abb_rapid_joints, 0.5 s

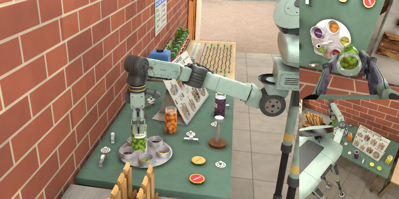R joints -4 108 -77 55 -82 110 -131, 744 345 195, -1 0 -100, -24 97 0, 57. Torso joints 617. Base. Camera 416 1539 848, 21 -89 -40, -97 -23 -1
MoveAbsJ [-4.3,107.6,-77.2,55.5,-81.5,110.3,-130.6], vmax, fine, tool0;
g_MoveTo 56.7;
Set_torso [617.3];
Set_base [0.0,0.0,0.0];

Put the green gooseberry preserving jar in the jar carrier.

MoveAbsJ [3.9,106.5,-78.2,51.1,-83.9,109.2,-147.0], vmax, fine, tool0;
g_MoveTo 46.9;
Set_base [-0.1,-0.2,0.0];
